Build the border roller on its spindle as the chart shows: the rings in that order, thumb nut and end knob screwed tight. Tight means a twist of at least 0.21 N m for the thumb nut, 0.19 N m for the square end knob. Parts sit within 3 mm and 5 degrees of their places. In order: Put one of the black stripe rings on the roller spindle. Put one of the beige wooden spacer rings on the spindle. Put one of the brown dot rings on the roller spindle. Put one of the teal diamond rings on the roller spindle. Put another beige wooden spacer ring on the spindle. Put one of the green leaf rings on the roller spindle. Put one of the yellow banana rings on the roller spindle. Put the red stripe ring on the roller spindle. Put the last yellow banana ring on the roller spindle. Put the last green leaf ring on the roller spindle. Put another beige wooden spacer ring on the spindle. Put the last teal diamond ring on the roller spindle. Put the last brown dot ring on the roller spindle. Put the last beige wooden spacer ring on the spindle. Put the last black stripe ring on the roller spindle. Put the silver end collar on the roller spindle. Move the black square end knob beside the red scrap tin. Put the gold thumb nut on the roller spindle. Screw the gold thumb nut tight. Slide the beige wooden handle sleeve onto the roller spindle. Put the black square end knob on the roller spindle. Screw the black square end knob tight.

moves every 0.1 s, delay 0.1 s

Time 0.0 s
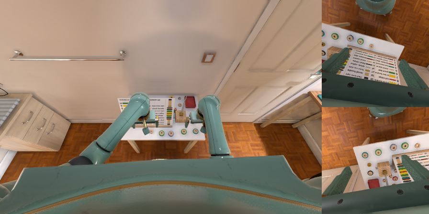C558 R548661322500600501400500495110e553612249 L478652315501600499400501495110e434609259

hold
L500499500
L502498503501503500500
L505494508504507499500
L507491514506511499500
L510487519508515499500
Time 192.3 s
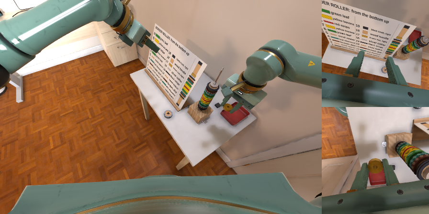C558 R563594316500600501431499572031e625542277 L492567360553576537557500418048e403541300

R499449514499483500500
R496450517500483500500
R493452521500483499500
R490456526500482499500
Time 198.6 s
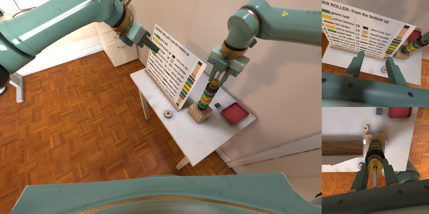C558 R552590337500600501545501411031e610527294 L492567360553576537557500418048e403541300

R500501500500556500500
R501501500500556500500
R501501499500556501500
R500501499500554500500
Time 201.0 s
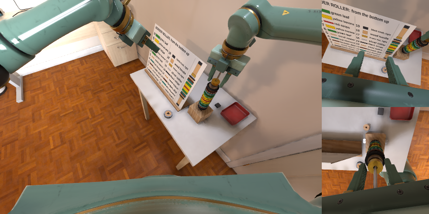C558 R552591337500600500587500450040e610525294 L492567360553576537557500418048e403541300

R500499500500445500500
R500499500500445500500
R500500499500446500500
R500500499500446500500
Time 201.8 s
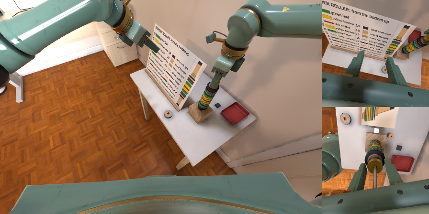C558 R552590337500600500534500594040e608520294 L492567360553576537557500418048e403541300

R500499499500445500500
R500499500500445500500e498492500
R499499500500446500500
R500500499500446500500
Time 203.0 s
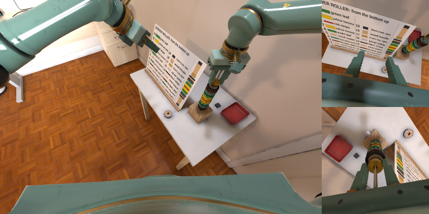C558 R552590337500600500400500493031e607515294 L492567360553576537557500418048e403541300

hold
R500499499500504500500
R500499499500524500500
R500500499500545500500e500500500
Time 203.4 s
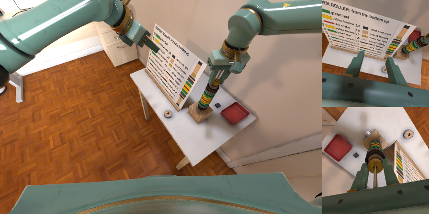C558 R552590337500600500400500508031e607515294 L492567360553576537557500418048e403541300

R500500500500554500500
R500500500500555500500
R500500499500556500500
R500500499500556500500
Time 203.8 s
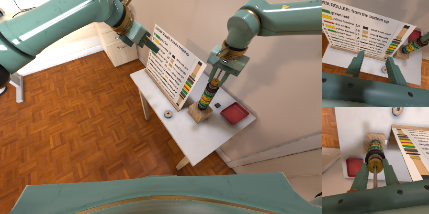C558 R552591337500600501438500578031e607517294 L492568360553576537557500418048e403542300

R500500499500556500500
R500500499500556500500
R500500500500556500500
R500500500500556500500
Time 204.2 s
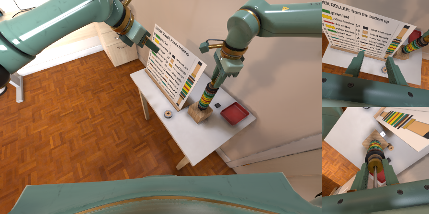C558 R552591337500600501517499599031e608520294 L492568360553576537557500418048e403542300

R500500499500555500500e501503500
R500500499500555500500
R500500499500556500500
R500500499500556501500
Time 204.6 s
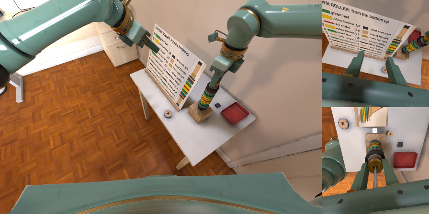C558 R552591337500600500589500545031e609522294 L492567360553576537557500418048e403541300

R500500499500556501500
R500500499500556500500
R500500500500556500500
R500500500500556500500
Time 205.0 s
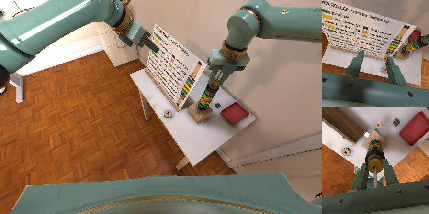C558 R552591337500600500596500473031e610525294 L492567360553576537557500418048e403541300

R500500499500556500500e501504500
R500500499500556500500
R500500500500555500500
R500500500500555500500
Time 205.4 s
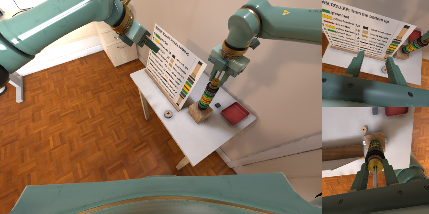C558 R552590337500600500535500406031e610527294 L492567360553576537557500418048e403541300

R500500499500556500500
R500500499501556500500
R500500500500556500500
R500500500500554500500
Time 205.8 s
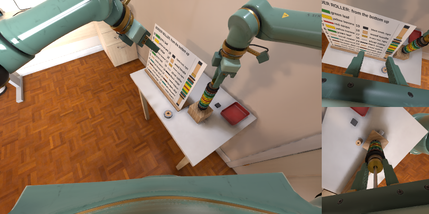C558 R552590337500600500454500411031e610531294 L492567360553576537557500418048e403541300

R500500499500542500500
R500500499500528500500e501501499
R500500499500514500500
hold
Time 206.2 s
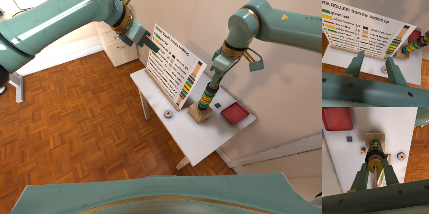C558 R552591337500600500426500433031e610533294 L492567360553576537557500418048e403541300

hold
hold
R500500500500500500514
R500500500500500500509
hold
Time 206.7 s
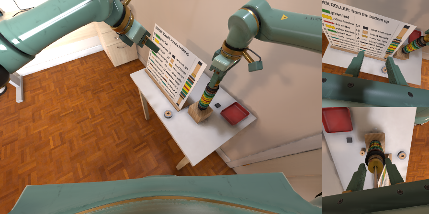C558 R552591337500600500426500433040e610533294 L492567360553576537557500418048e403541300

hold
R500499499500488500500
R500499499501466500500
R500499499501451500500
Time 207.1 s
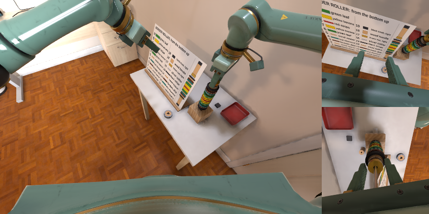C558 R552591337500600501443500418040e611532294 L492567360553576537557500418048e403541300

R500499500500446500500
R500499500500445500500
R500500500500445500500
R500499499500445500500
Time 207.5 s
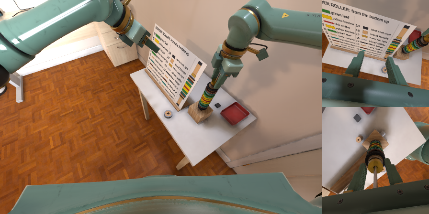C558 R552591337500600500521500402040e610529294 L492567360553576537557500418048e403541300

R500499499501446500500
R500499499501446500500e498488500
R500500500500445500500
R500499500500445499500
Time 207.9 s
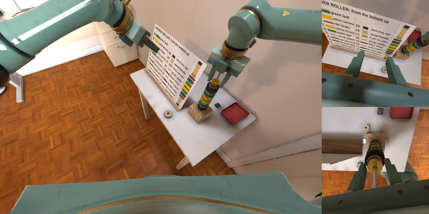C558 R552591337500600500591500458040e610525294 L492567360553576537557500418048e403541300

R500500499500446500500
R499499500500446500500
R500499500500445500500
R500499499500445500500
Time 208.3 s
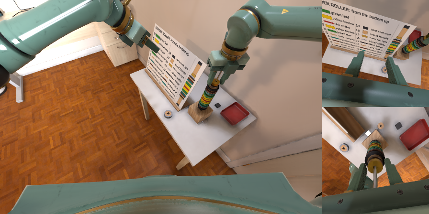C558 R552591337500600500596500528040e609522294 L492567360553576537557500418048e403541300

R500500499501446500500
R500499500500446500500
R500499500500445500500
R500499500500445500500
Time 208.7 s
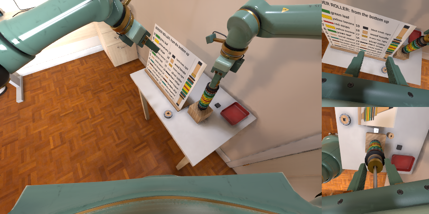C558 R552591337500600501535499594040e608520294 L492567360553576537557500418048e403541300

R500500499500446500500
R500499499500446500500
R500499499500445500500e498492500
R500500499500445500500
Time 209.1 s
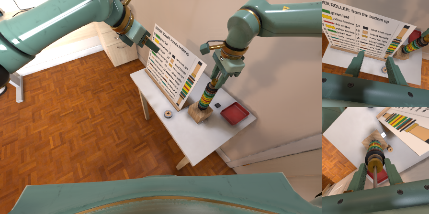C558 R552591337500600501456499590040e608518294 L492567360553576537557500418048e403542300

R500499500500446500500
R500499500500446500500
R500500500500445500500
R500500499500452500500
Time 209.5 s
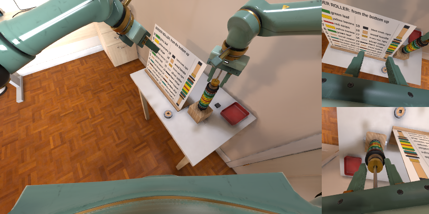C558 R552591337500600501405499530040e607516294 L492568360553576537557500418048e403542300

R500499499500466500500
R500499499500480500460
hold
hold
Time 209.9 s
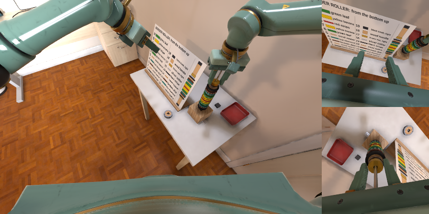C558 R552591337499600500400499505031e607515294 L492568360553576537557500418048e403542300

R500500500500500499500
R500500500500512499500
R500500500500534500500
R501500499500550500500
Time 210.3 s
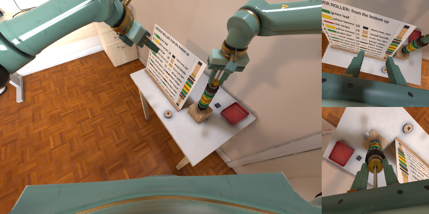C558 R552591337500600500404500528031e607516294 L492568360553576537557500418048e403542300

R501500499500554500500e500502500
R500500499500554500500
R500500499500555500500
R500500500500555500500
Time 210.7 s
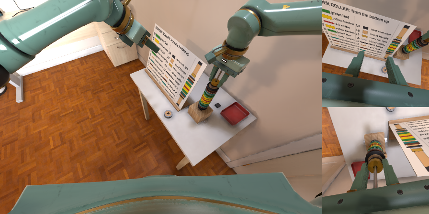C558 R552591337500600501464499593031e608517294 L492567360553576537557500418048e403541300

R500500500500555500500
R500500499500555500500
R500500499500554500500
R500500499500554500500
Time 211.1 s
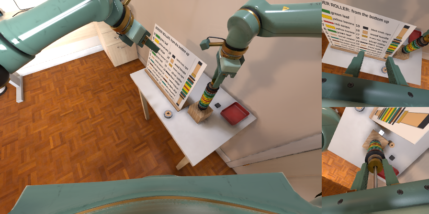C558 R552591337500600500543500590031e608520294 L492567360553576537557500418048e403541300

R500500499500555500500
R500500499500555500500e501503500
R500500500500554500500
R500500500500554500500
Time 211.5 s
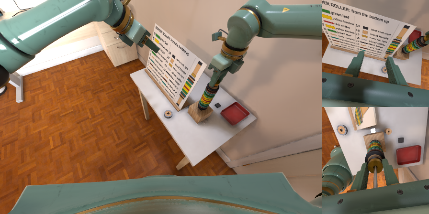C558 R552590337500600500595500530031e609521294 L492567359553576537557500418048e403541300

R500500499500555500500
R500500499500555500500
R500500499500555500500
R500500500500554500500
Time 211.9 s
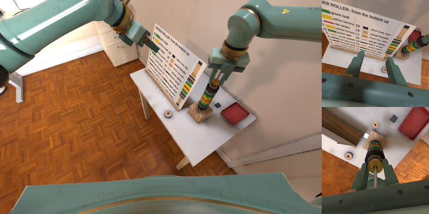C558 R552590337500600500591500459031e610525294 L492567360553576537557500418048e403541300

R500500500500554500500
R500500499500555500500
R500500499501555500500e500504500
R500500499500554500500
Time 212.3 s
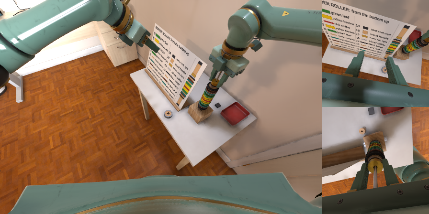C558 R552591337500600500523500403031e610528294 L492567360553576537557500418048e403542300

R500500500500554500500
R500500500500555500500
R500500500500555500500
R500500499500547500500
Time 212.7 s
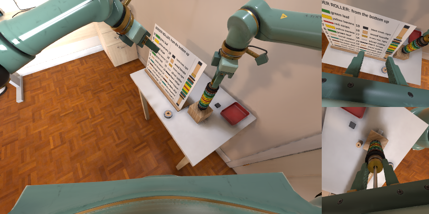C558 R552591337500600500446500416031e610532294 L492567360553576537557500418048e403541300

R500500499500534500500
R500500499500520500500
R500500499500509500500
hold
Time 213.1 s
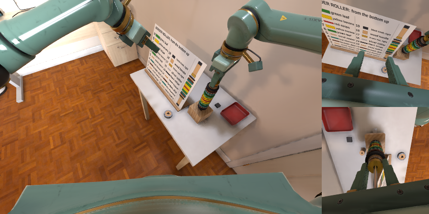C558 R552591337500600500426500433031e610533294 L492567360553576537557500418048e403541300

hold
R500500500500499500514
R500500500500499500509
hold
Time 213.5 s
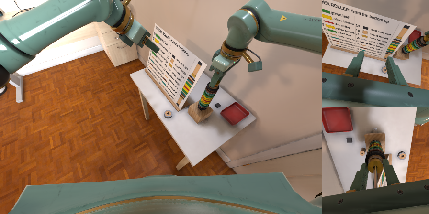C558 R552591337500600500426500433040e610533294 L492567360553576537557500418048e403541300

hold
R500499499500497500500
R500499499500478500500
R500500500501457500500
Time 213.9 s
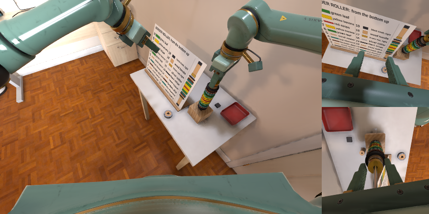C558 R552591337500600500436500423040e610533294 L492567360553576537557500418048e403541300

R500500500500447500500e501489499
R500499499500445500500
R500499499500445500500
R500499499500445500500
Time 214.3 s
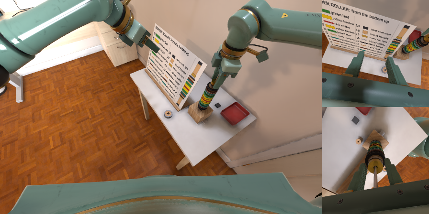C558 R552591337500600500512500401040e610529294 L492567360553576537557500418048e403541300

R500499500500446500500
R500500500500446500500
R500499500501445500500
R500499499500445500500
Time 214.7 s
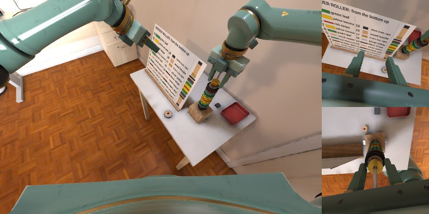C558 R552591337500600501581501441040e610526294 L492567360553576537557500418048e403541300

R500499499500446500500e498490500
R500499500500446500500
R499499499500445500500
R500500499500445500500
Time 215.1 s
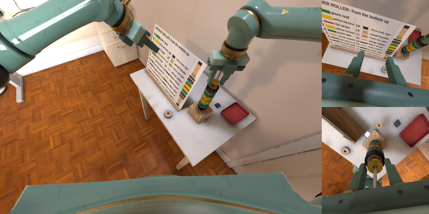C558 R552591337500600500598500519040e609523294 L492567360553576537557500418048e403541300

R500500500501446500500
R500499500500446500500
R500499499500445500500
R500499499500445500500
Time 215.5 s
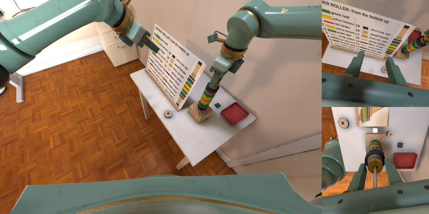C558 R552591337500600500553500585040e608521294 L492567360553576537557500418048e403541300

R500500499500446500500
R500500500500446500500
R500499500500445500500
R500499499500445500500e498492500
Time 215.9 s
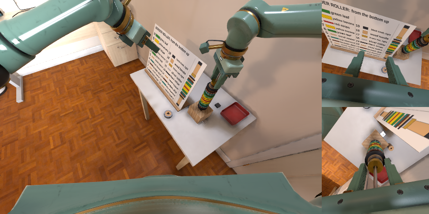C558 R552591337500600501465499594040e608519294 L492567360553576537557500418048e403541300

R500499499500446500500
R500499499500446500500
R500500500500445500500
R500500500500447500500
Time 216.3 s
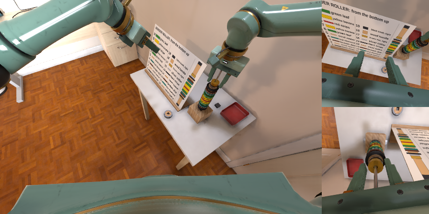C558 R552592337500600501408500538040e607516294 L492568360553576537557500418048e403542300

R500499500500459500500
R500499499500473500460
R500499499500487499500
R500500500500496499500
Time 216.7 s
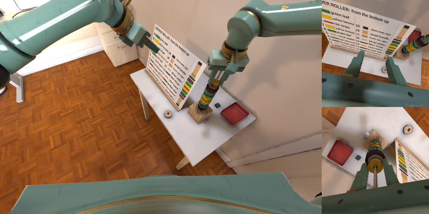C558 R552591337500600500400500505031e607516294 L492568360553576537557500418048e403542300

hold
R500500499500504500500
R500500499500523500500
R500500500500543500500
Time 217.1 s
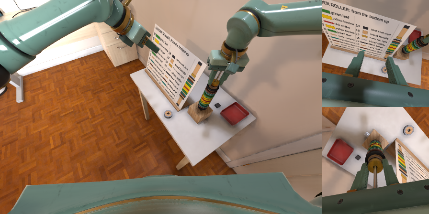C558 R552591337500600501402500519031e607516294 L492568360553576537557500418048e403542300

R500500500500553500500
R500500499500555500500e502503500
R501500499500555500500
R500500499500555500500
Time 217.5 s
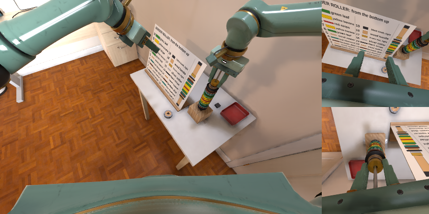C558 R552592337500600501454500589031e607518295 L492568360553576537557500418048e403542300

R500500500500555500500
R500500500500554500500
R500500499500554500500e501502500
R500500499500555500500
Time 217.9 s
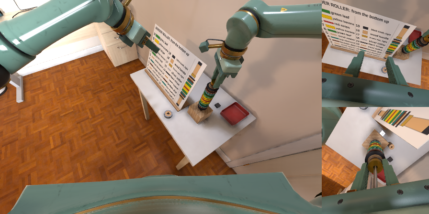C558 R552591337500600500524500597031e608519294 L492567360553576537557500418048e403542300

R500500500500555500500
R500500500500555500500
R500500499501554500500
R500500499501554500500
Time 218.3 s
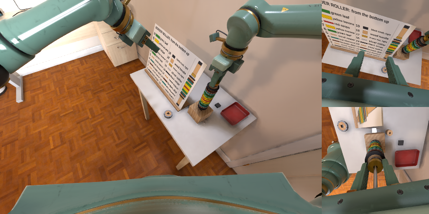C558 R552591337500600500587500549031e609522294 L492567360553576537557500418048e403541300

R500500500500555500500
R500500500500555500500
R500500499500555500500
R500500499500554500500
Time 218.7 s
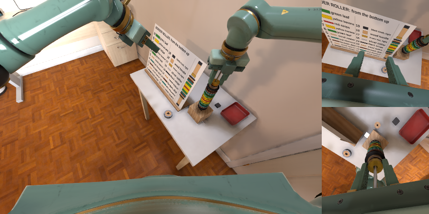C558 R552591337500600500595500469031e609525294 L492567360553576537557500418048e403541300

R500500499500554500500e502504499
R500500500500555500500
R500500500500555500500
R500500499500555500500
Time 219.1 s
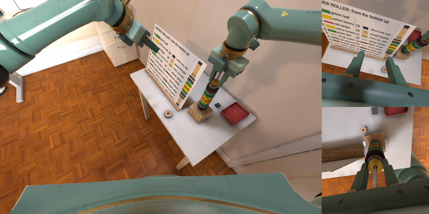C558 R552591337500600500533500405031e610527294 L492567360553576537557500418048e403541300

R500500499500554500500
R500500499500554500500
R500500500500555500500
R500500500500553500500e502505499
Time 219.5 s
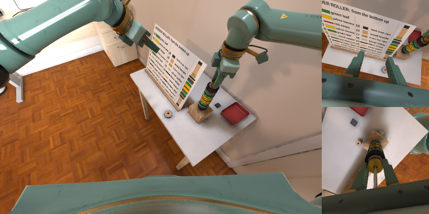C558 R552591337500600500463500407031e610531294 L492567360553576537557500418048e403541300

R500500499500541500500
R500500499501527500500
R500500499501514500500
hold
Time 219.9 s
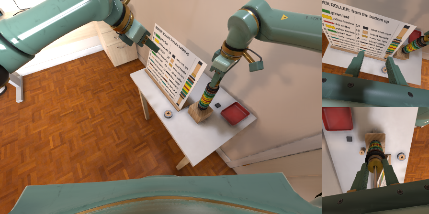C558 R552591337500600501426500433031e611532294 L492567359553576537557500418048e403541300

R500500500500500500500
hold
hold
R500500499500500500515
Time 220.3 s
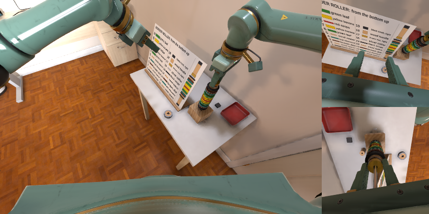C558 R552591337500600500426500433031e610532294 L492567360553576537557500418048e403541300

R500500499500500500509
hold
hold
R500500500500496500500
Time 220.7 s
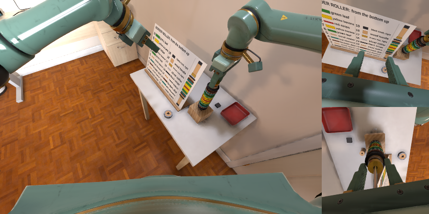C558 R552591337500600500426500433040e610532294 L492567359553576537557500418048e403541300

R500500500500477500500
R500499500500456500500
R500499499500447500500
R500499499500445500500
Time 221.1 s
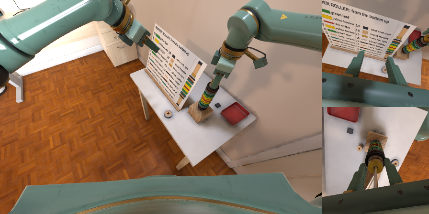C558 R552591337500600500471500404040e610530294 L492567360553576537557500418048e403541300

R500499500501445500500
R500499500500445500500
R500499499500445500500e498489500
R500500499500445500500
